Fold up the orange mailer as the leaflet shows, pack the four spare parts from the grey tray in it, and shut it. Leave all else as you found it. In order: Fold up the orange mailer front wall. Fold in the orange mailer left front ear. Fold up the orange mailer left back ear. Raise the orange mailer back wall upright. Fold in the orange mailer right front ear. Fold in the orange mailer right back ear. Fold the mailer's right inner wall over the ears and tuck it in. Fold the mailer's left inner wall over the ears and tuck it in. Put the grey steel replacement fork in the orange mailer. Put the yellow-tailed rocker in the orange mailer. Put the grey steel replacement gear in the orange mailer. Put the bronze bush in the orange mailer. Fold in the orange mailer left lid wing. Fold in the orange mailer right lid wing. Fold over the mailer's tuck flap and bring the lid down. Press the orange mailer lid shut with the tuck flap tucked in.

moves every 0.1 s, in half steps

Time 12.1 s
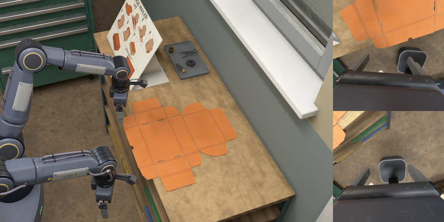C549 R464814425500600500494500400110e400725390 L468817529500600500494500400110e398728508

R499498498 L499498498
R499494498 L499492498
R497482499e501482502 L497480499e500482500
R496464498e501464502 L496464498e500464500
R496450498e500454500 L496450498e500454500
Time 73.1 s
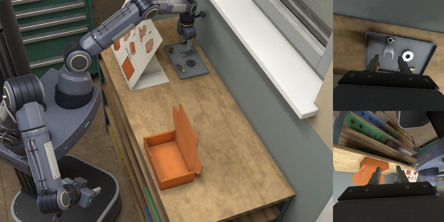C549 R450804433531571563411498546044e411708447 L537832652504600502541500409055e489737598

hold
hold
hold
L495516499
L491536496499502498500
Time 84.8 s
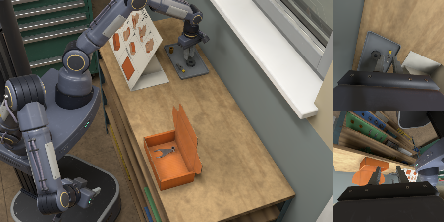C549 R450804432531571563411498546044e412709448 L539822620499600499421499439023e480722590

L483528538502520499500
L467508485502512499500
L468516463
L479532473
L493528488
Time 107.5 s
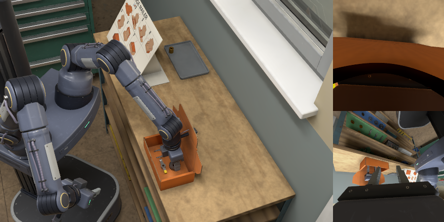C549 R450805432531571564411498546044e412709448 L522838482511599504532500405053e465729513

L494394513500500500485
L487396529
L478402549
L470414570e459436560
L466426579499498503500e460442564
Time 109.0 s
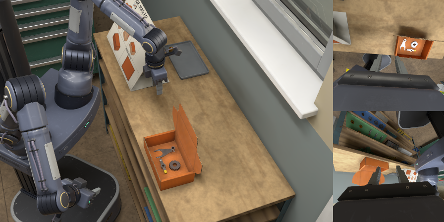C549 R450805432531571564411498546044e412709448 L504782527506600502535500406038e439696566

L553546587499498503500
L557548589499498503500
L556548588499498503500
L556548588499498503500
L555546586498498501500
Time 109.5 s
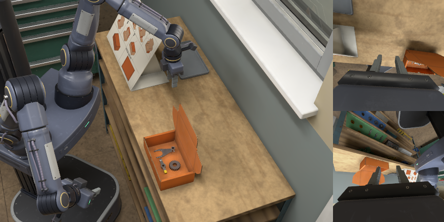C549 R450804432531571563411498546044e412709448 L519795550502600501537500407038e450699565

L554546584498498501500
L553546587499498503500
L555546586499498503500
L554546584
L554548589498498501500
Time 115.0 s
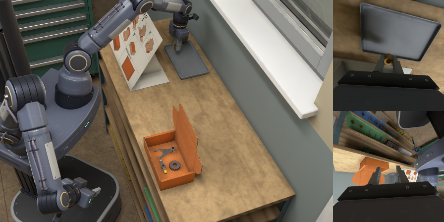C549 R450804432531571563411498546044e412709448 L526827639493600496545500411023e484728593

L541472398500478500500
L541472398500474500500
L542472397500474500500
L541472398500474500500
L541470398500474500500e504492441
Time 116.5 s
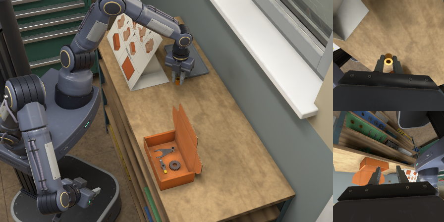C549 R450804432531571563411498546044e412709448 L522808562497600493592500460023e460704557

L422482419500476500500
L423482416500476500500
L431482413500474500500
L437482405498474501500
L448484400498474501500
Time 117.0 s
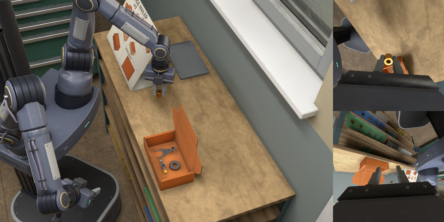C549 R450804432531571563411498546044e412709448 L503804538499600492599500483023e442698552

L459484398500474500500
L468486390500474500500
L483492391498476501500
L498504389498474501500
L513516391498474501500
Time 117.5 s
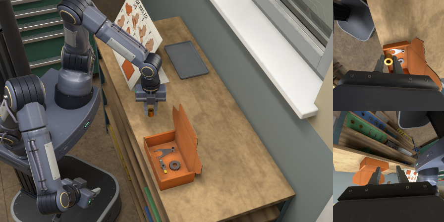C549 R450804432531571563411498546044e412709448 L497802509501600493600500507023e434701535

L528526396500474500500
L538534402499476498500
L544538407497476499500
L548540410497476499500
L549540407499484498500
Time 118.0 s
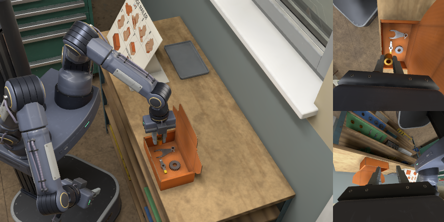C549 R450804432531571563411498546044e412708448 L507811483502600493596500529023e441716513

L545540412499492498500e540576438
L532546438
L520548467
L510530489
hold
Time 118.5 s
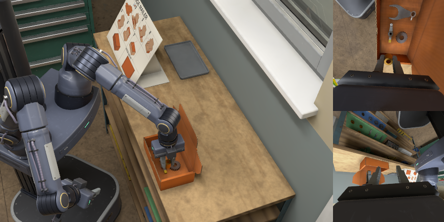C549 R450805432531571564411498546044e412708448 L514823468503600493595500533023e449730503

hold
L500498504
hold
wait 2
L501498506
hold
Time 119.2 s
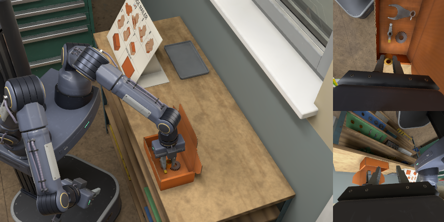C549 R450805432531571564411498546044e412709448 L515823468503600493595500533023e449730503

hold
hold
L499526503
L500556500500502500500
L501576502
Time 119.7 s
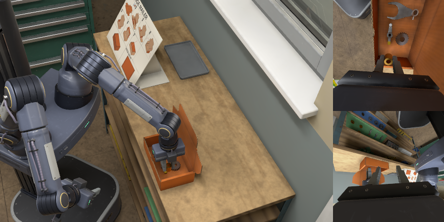C549 R450805432531571564411498546044e412709448 L515831468503600493595500532023e451733502

L501578502
L498568504
L497550502500500500510
L498524501500500500509
hold
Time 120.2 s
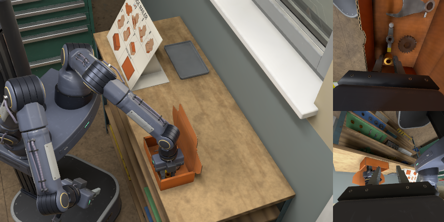C549 R450805432531571564411498546044e412708448 L515844468503600493595500532033e454740498

L499498503
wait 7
L498498501
hold
hold
hold
L499468503
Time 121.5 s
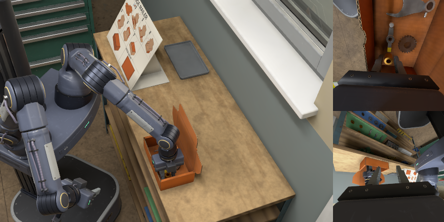C549 R450805432531571564411498546044e412709448 L515844468503600493595500532032e454740498

L499434503
L499408503
L495400508498502501500e477452523
L491404524489510502500e483436541
L484418547480520503512
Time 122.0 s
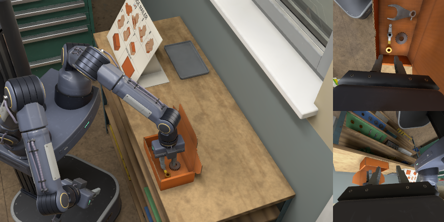C549 R450805432531571564411498546044e412708448 L514822470502599490596501529032e449728505

L475444571476526503500
L470466586474528504500
L470476593474528504500
L470478593473526502500
L466480594473528502500
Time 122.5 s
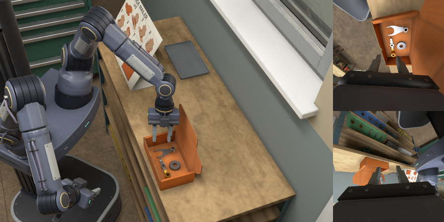C549 R450805432531571564411498546044e412709448 L507812491495594467600507504044e453708532

L466480594474528504500
L467480593474528504500
L467478593474528504500
L467478593476528503500
L469480584479526504500
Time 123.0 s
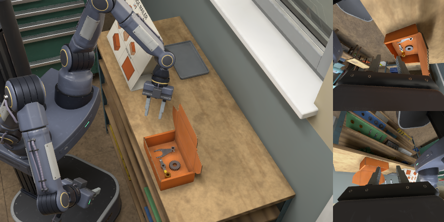C549 R450804432531571564411498546044e412709448 L498807516481584449597507477044e456702560

L479488555485516502500
L490496522
L498498501500502500500
hold
hold
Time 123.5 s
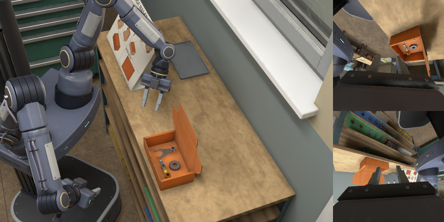C549 R450804432531571564411498546044e412709448 L496805523477580445595506469044e456701565

L498500501
hold
R499498503 L498502501
hold
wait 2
B500499502
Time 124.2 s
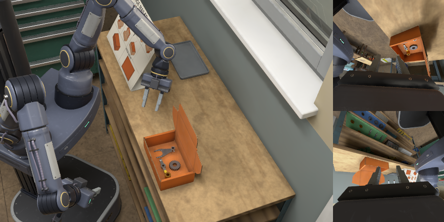C549 R450804433531571563411498546044e412708448 L496806523477580445595507469044e457702565

B501494510
B503487522
B505480534
B507475544
B508470554
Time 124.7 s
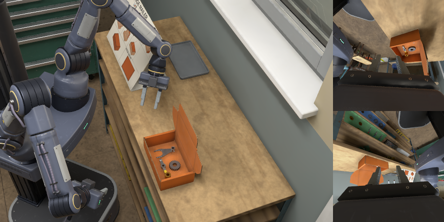C549 R457804431525571566407498538044e418708443 L494806525482580443597507478044e451702564

L497498499 B509465562
B510461568
B512458574
B513455579
B513455579
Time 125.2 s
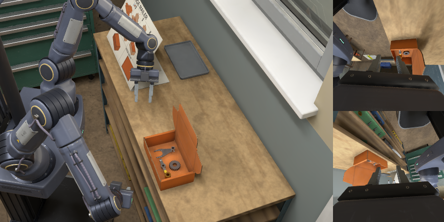C549 R476804432507571570401498513044e435708433 L488806532497580440600506504044e437702558

B513456579
B513457577
B512459574
B511461569
B510464564
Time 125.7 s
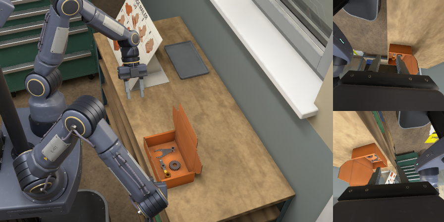C549 R497804437487571570401498485044e457708427 L480806537514580442595506531044e424702548

B508469555
B506474546
B505480535
B503487523
B502494511
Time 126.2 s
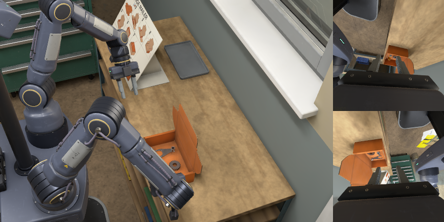C549 R507804443477571567405498470044e469708427 L475806538523580445589506546044e418701541

hold
hold
hold
hold
R529494501 L528506499499502498500
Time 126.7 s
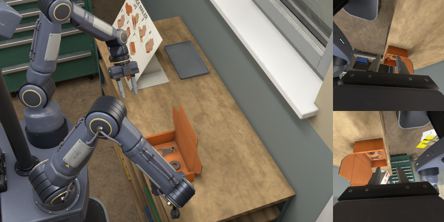C549 R507804443477571567405498469044e469708427 L475806539523580445588506546044e417702541

R561490505 L562512502495506496500
R590488509 L588518502492508495500
R602486510500498500500 L600520502492508495500
R603484512e559556513 L603520503494510494500
R600486518e558560511 L605522504493510493500
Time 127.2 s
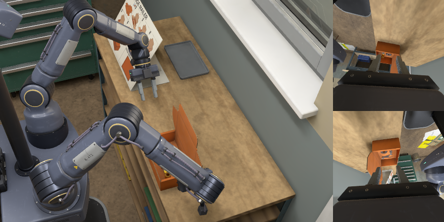C549 R531801445476571566405497468044e482719430 L498811540521576439592505539044e438712543

R582496542e547554516 L603522503491508494500
R558508565 L603520500491508494500
R516516588 L598518485493506493500
R481518591 L584516465496506493500
R467516581 L557510444
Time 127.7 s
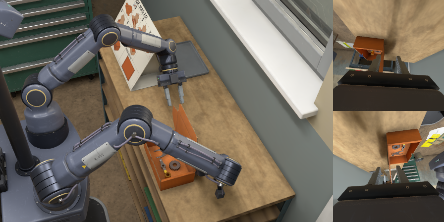C549 R542804463476571566405497468044e487726437 L524816537520571432595503532044e456730544

R472514562e487496536 L533504435
R483508534 L514500454
R495500510500500500500 L502498485500498500500
hold
hold
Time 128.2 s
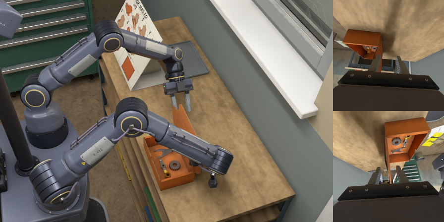C549 R538806472476571566405497468044e485725442 L529817528520571432595503532044e458731541

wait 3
L498498501
hold
hold
L497498499
R497500499
R497500499500500500460
R497498499500500500460
R497498499500500500460
hold
R497498499500500500469
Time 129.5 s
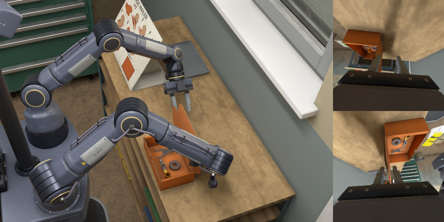C549 R538806472476571566405497468017e485725442 L529817528521571432595503532044e458731541

hold
hold
hold
L488498496
L472498489
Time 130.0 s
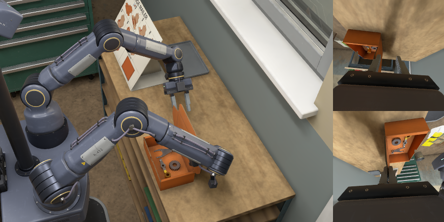C549 R538806472476571566405497468002e485725442 L528817528521571432595503532044e457730541

L464498482e488478488
L464496475
R500498500 L468496466
L473496456
L483498449
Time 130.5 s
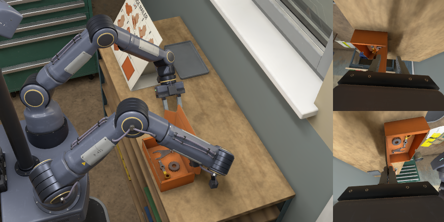C549 R538806471475571566406497467003e485725442 L520817522521571433595502532044e453724537

L495498447
L506498449
L516498450
L520498460500500500460
L518498475500500500460
